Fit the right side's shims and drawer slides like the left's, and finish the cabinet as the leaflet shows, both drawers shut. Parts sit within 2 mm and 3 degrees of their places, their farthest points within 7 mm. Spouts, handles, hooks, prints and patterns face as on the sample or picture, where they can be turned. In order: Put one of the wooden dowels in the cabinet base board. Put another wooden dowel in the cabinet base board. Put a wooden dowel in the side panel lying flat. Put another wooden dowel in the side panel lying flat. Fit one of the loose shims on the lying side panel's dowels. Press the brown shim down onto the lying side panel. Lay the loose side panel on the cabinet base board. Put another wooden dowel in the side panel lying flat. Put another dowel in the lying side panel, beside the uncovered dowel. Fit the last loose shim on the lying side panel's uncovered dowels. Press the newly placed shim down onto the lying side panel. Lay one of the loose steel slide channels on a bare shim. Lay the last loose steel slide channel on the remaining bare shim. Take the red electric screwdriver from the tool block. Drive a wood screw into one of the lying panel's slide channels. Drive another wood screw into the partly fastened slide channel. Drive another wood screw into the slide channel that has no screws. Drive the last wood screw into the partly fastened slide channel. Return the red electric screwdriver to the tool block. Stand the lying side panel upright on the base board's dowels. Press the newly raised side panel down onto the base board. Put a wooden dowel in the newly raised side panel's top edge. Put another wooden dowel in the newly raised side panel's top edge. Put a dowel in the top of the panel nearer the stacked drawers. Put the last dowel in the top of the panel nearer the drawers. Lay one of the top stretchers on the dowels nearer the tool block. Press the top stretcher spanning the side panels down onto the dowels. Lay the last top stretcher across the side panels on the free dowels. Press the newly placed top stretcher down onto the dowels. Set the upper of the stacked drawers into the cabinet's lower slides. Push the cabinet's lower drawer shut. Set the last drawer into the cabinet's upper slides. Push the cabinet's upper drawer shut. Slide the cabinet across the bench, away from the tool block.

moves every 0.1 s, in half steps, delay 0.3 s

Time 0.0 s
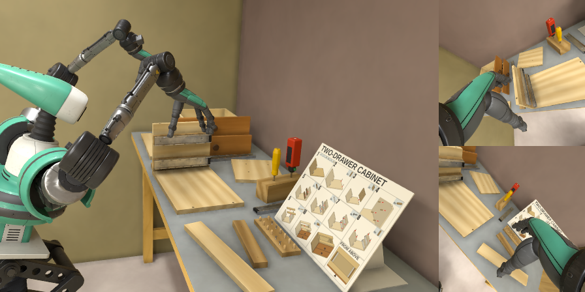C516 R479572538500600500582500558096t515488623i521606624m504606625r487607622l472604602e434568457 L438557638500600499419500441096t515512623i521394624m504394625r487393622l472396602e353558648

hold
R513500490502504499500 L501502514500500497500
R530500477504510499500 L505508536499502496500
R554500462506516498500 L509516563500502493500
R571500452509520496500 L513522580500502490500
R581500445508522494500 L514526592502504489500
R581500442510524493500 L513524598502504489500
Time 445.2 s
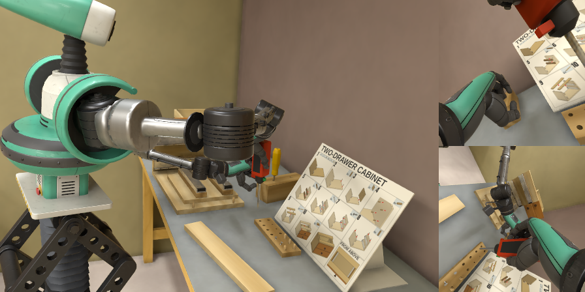C516 R537597538530592525439498579035t503516623i522564624m505568624r488572621l472566609e503547435 L546630579565574519431568474010t517471606i518435608m507456574r490460566l479461560e420602599

R514546482499488498500 L503550498501508504500e505502486
R502544496 L495528504e499504496
R498528501 Le497502500
R497512500500498500500
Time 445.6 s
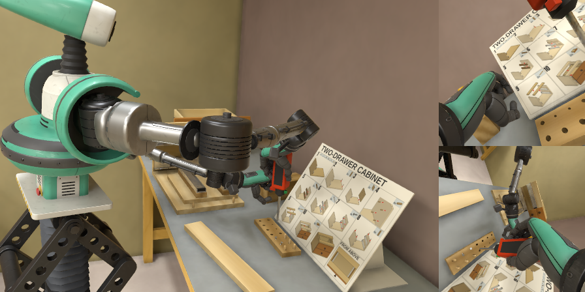C516 R546604527526592529428498570035t503516623i522564624m505568624r488572621l472566609e502550435 L553640572562577514425564482010t517471606i518435608m507456574r490460566l479461560e427601593

hold
R499498498500500500500
hold
hold
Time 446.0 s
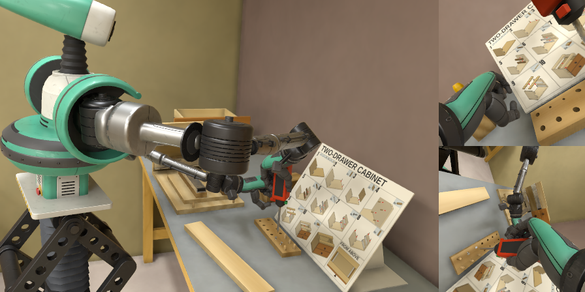C516 R546608527525592529427498569035t503516623i522564624m505568624r488572621l472566609e503551436 L553640572563577514425564483010t517471606i518435608m507456574r490460566l479461560e426601593

hold
R498496501
hold
L498498501
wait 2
R491502492504500495500
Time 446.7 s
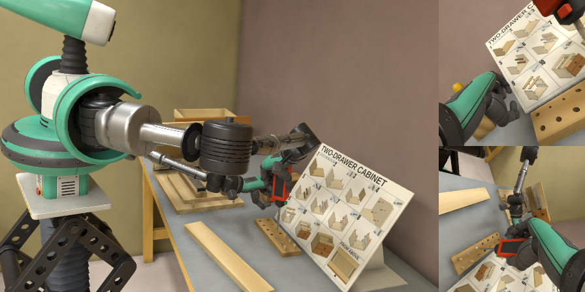C516 R546608528526592529428498569035t503516623i522564624m505568624r488572621l472566609e503551436 L553641572563577514425564483010t517471606i518435608m507456574r490460566l479461560e426601593

R484508485510500490500i499481493m500488495r500496499l500498500
R480510480512500489500
R480508480512500489500
R481510482513498490500
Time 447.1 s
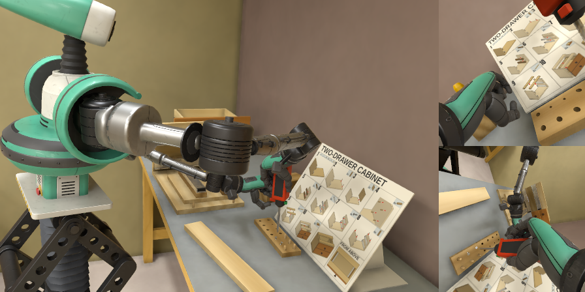C516 R545609527528591530428499569035t503516623i522564624m505568624r488572621l472566609e501552433 L553641573562577514425564482010t517471606i518435608m507456574r490460566l479461560e426601593

R484510485511498492500
R491504492506500495500
hold
hold
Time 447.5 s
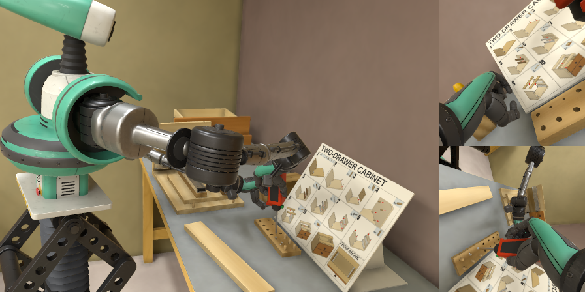C516 R541611523535585539427498569035t503516623i523563624m505568624r488572621l471566609e496553425 L553640573563577514425564483010t517471606i518435608m507456574r490460566l479461560e426601593

R497498500
hold
R499498498
hold
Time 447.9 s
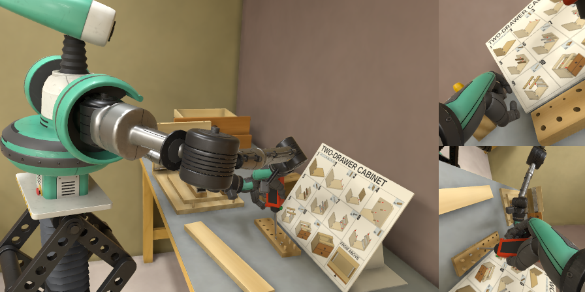C516 R541612523535585540427498569035t503516623i523563624m505568624r488572621l471566609e495553425 L553640573563577514425564483010t517471606i518435608m507456574r490460566l479461560e426601593

R501500502
R501500502
R501500502
Rl502498500
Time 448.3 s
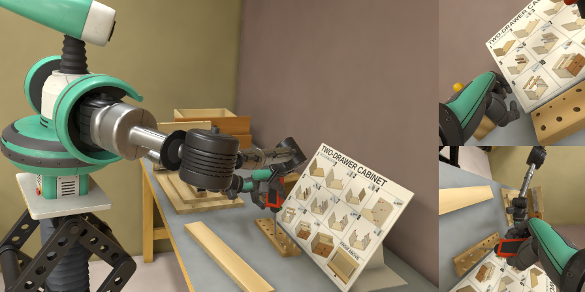C516 R541612523535585540427498569035t503516623i523563624m505568624r488572621l471566609e496553425 L553640573563577514425564483010t517471606i518435608m507456574r490460566l479461560e426601593

hold
hold
hold
R497498500
R497500500
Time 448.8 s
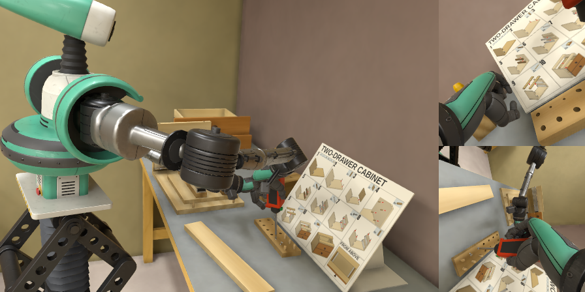C516 R541612523535585540427498569035t503516623i523563624m505568624r488572621l472567609e496553425 L553640573563577514425564483010t517471606i518435608m507456574r490460566l479461560e426601593

R500502500
R500504500
hold
R498502501
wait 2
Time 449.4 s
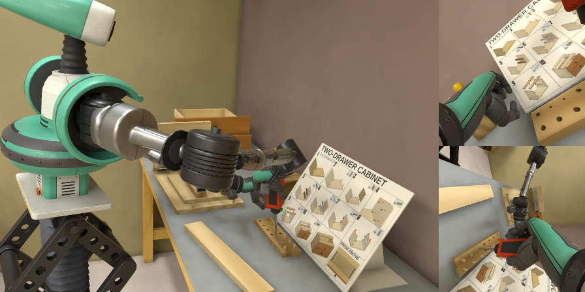C516 R541613523535585540427498569035t503516623i523563624m505568624r488572621l472567609e496554425 L553640573563577514425564483010t517471606i518435608m507456574r490460566l479461560e426601593

hold
hold
R500502500
hold
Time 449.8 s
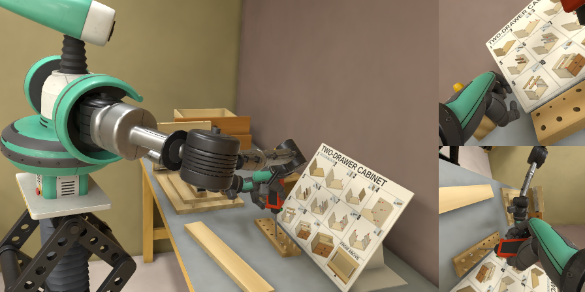C516 R541613523536584540427498569035t503516623i523563624m505568624r488572621l472567609e496554425 L553640573563577514425564483010t517471606i518435608m507456574r490460566l479461560e426601593

R500502500
hold
hold
R500504500
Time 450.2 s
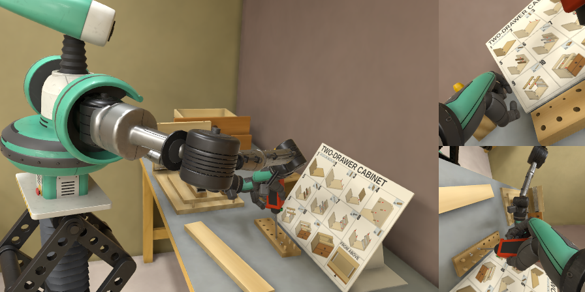C516 R541613523536584540427498569035t503516623i523563624m505568624r488572621l472567609e496554425 L553640573563577514425564483010t517471606i518435608m507456574r490460566l479461560e426601593

hold
Rt505548483i498481492r500496500l501497499
hold
hold
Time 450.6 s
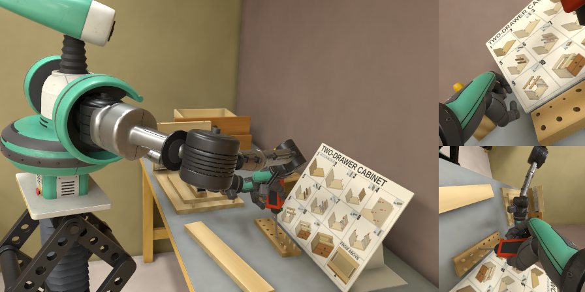C516 R541613523536584540427498569035t503516623i523563624m505568624r488572621l472567609e496554425 L553640573563577514425564483010t517471606i518435608m507456574r490460566l479461560e426601593

hold
hold
Rt506548483r500495499l501499500
hold
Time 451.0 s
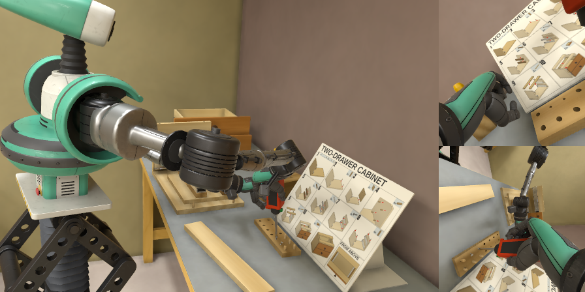C516 R541614523536584540427498569035t503516623i522563624m505568624r488572622l472566609e496554425 L553640573563577514425564483010t517471606i518435608m507456574r490460566l479461560e426601593

hold
hold
R501502502
hold
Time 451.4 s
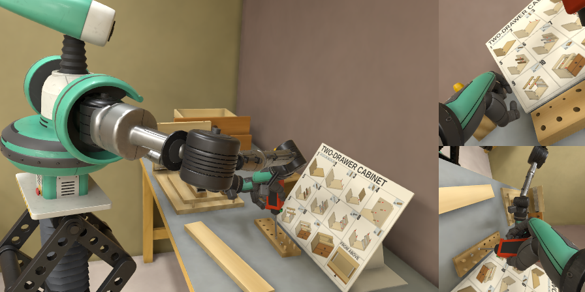C516 R541614523535585540427498569035t503516623i522563624m505568624r488572622l472567609e496554425 L553640573563577514425564483010t517471606i518435608m507456574r490460566l479461560e426601593

hold
hold
hold
hold
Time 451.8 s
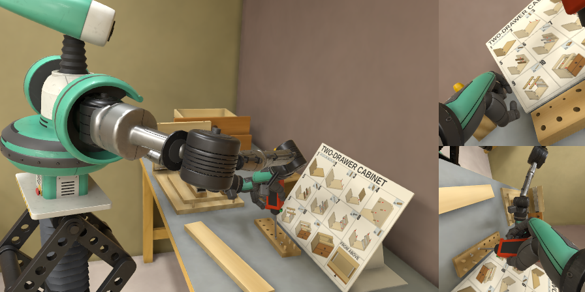C516 R541614523535585540427498569035t503516623i522563624m505568624r488572622l472567609e496554425 L553640573563577514425564483010t517471606i518435608m507456574r490460566l479461560e426601593

hold
R500502500
hold
R500498500
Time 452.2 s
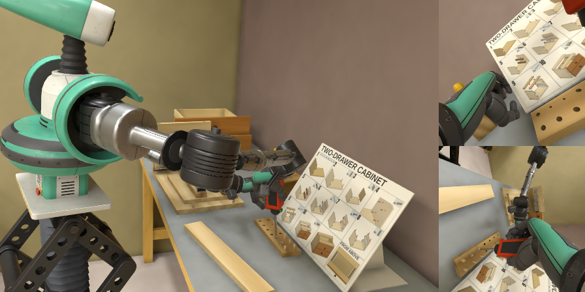C516 R541614523535585540427498569035t503516623i522563624m505568624r488572622l472567609e496554425 L553640573563577514425564483010t517471606i518435608m507456574r490460566l479461560e426601593

R500496500
R500492500
R499486498
R499482498
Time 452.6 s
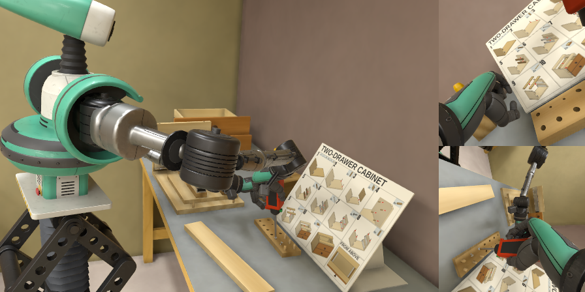C516 R541614523535585540427498569035t503516623i522563624m505568624r488572622l472567609e496554425 L553640573563577514425564483010t517471606i518435608m507456574r490460566l479461560e426601593

R498480497
R499480498t507548483i498481492
R500482500
R500488500
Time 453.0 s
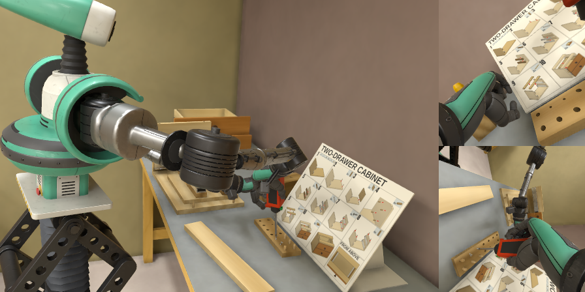C516 R541611523535585540427498569035t503516623i522563624m505568624r488572622l472567609e495553425 L553640573563577514425564483010t517471606i518435608m507456574r490460566l479461560e426601593

hold
hold
R497484502 L488496521504500502500
R494474509499498498500 L477494542508498504500
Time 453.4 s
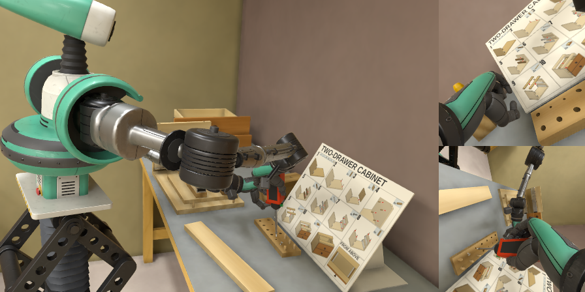C516 R541609523535585540427498569035t503516623i522563624m505568624r488572622l472567609e495553424 L553640573563577514425564483010t517471606i518435608m507456574r490460566l479461560e426601593

R487472530500496500500 L465490566512496506500
R478480551498492501500 L457488579515494506500
R471482574497488502500e535490551 L454488589516492508500e461484561
R465480591495486504500e541486565 L454490589517492510500e463478560
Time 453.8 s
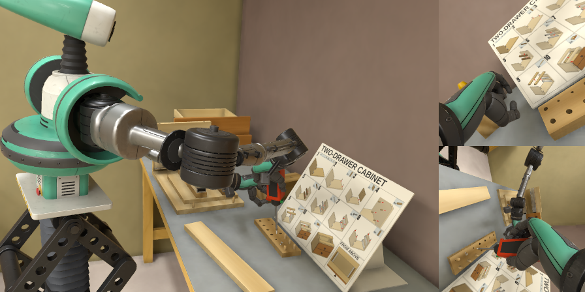C516 R540606525535585540427498568035t503516623i522563624m505568624r488572622l472567609e496552425 L549639580560578519424563485010t517471606i518435608m507456574r490460566l479461560e423601599

R463478597495484504500e541488575 L454488589517494510500e462476556
R460478597497484502500e537490580 L453488590517494510500e458476551
R460476597497484502500e532490583 L451488589517492510500e459476548
R459476598497484502500e529490588 L453488587517492510500
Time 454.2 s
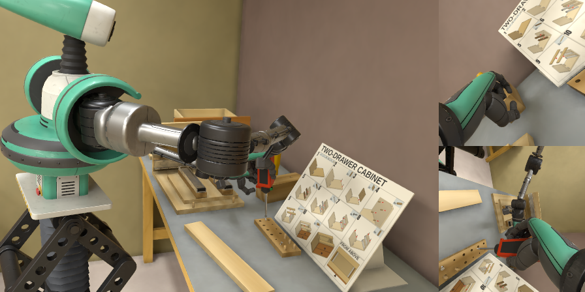C516 R534602542529587540420498560035t503516623i522563624m505568624r488572622l472567609e504550438 L539637599554578531421560488010t517471606i518435608m507456574r490460566l479461560e414597611

R460478597497484502500e523490590 L454488589516494511500
R460476597497486502500e516486595 L454486589516494511500
R460478597495486504500e510490600 L454490589516492511500
R459476598497484502500e502492603 L454488589517492510500
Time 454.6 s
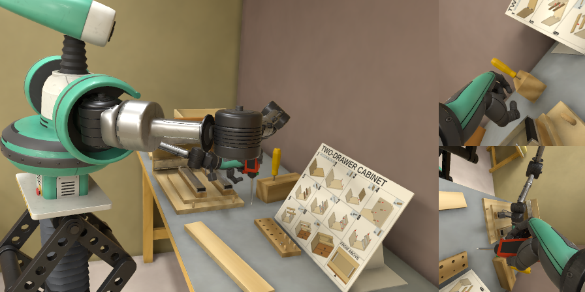C516 R526598563522589540414499551035t503516623i522563624m505568624r488572622l472567609e510548457 L529634618547577543417556491010t517471606i518435608m507456574r490460566l479461560e406592620

R460480597497484502500e495496611 L453490587516494511500
R461476599497484502500e484494609 L456486585516494511500
R462480596496486501500e476494615 L463490570513494510500
R463482590496486501500e467500610 L471492554510496507500
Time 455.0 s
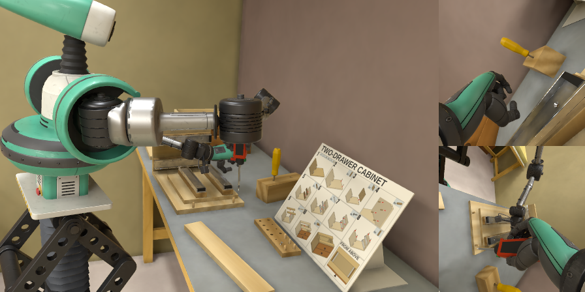C516 R518594583516591539409498541035t503516623i522563624m505568624r488572622l472567609e511547479 L519632637539575554414550493010t517471606i518435608m507456574r490460566l479461560e398586627

R470492570498488501500e467502587 L483496530505498504500
R479506546498492501500
R493520520
R499528506
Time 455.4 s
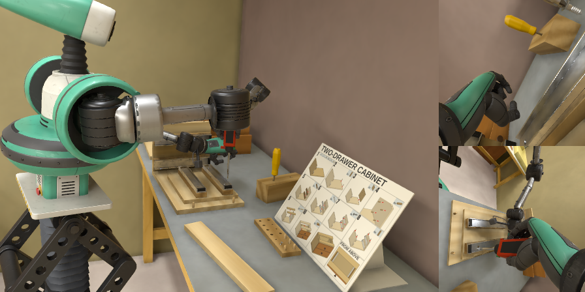C516 R510591602510592537405498531035t503516623i522563624m505568624r488572622l472567609e505547501 L513631650534573560411546494010t517471606i518435608m507456574r490460566l479461560e393582630

R502518499
R499506498
hold
hold
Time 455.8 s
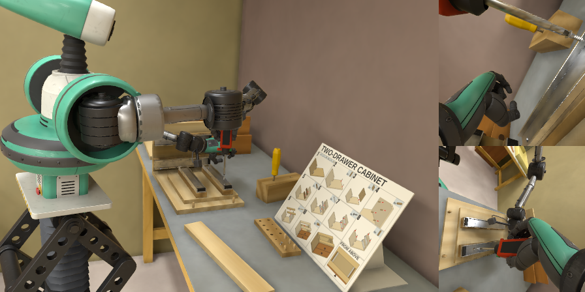C516 R510596605510592537405498530035t503516623i522563624m505568624r488572622l472567609e503549505 L513630649533573560411546494010t517471606i518435608m507456574r490460566l479461560e393582630

R502502499
R503508498
R502508499
R499506498
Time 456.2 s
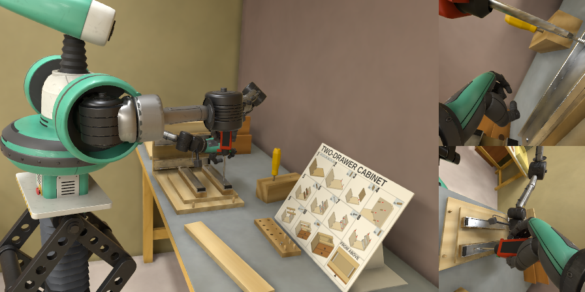C516 R510597605510592537405498530035t503516623i522563624m505568624r488572622l472567609e503549505 L513630649533573560411546494010t517471606i518435608m507456574r490460566l479461560e393582630

hold
R499502498
hold
hold
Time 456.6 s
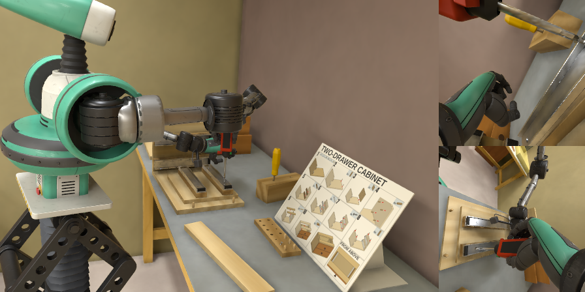C516 R510598605510592537405498530035t503516623i522563624m505568624r488572622l472567609e503550505 L513630649533573560411546494010t517471606i518435608m507456574r490460566l479461560e393582630

hold
R497500500
R497504500
hold
hold
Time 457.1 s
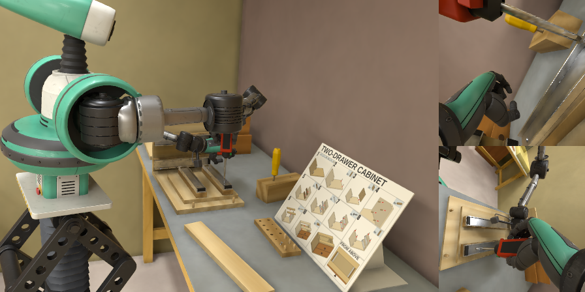C516 R510599605510592537405498530035t503516623i522563624m505568624r488572622l472567609e503551505 L513630649533573560411546494010t517471606i518435608m507456574r490460566l479461560e393582630

hold
R499500498
R499502498
hold
hold
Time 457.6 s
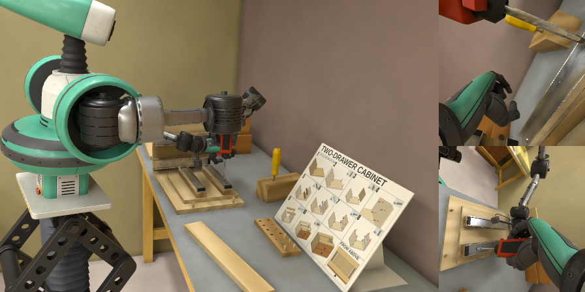C516 R510600605510592537405498530035t503516623i522563624m505568624r488572622l472567609e503551505 L513630649533573560411546494010t517471606i518435608m507456574r490460566l479461560e393582630

hold
R502500499
hold
hold
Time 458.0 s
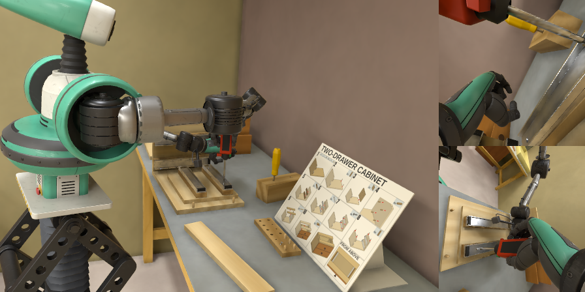C516 R510600605510592537405498530035t503516623i522563624m505568624r488572622l472567609e503551505 L513630649533573560411546494010t517471606i518435608m507456574r490460566l479461560e393582630

hold
R497500500
hold
hold
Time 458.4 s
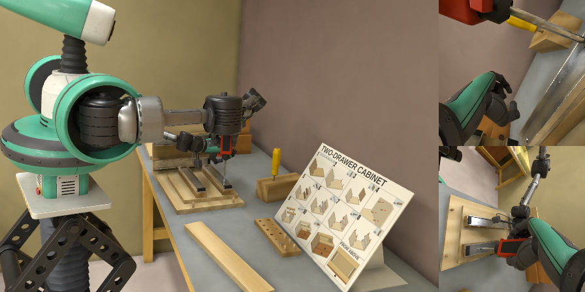C516 R510601604510592537405498530035t503516623i522563624m505568624r488572622l472567609e503552505 L513630649533573560411546494010t517471606i518435608m507456574r490460566l479461560e393582630

Rt506548483m501487495l500498500
hold
hold
Ri498480492m500488496
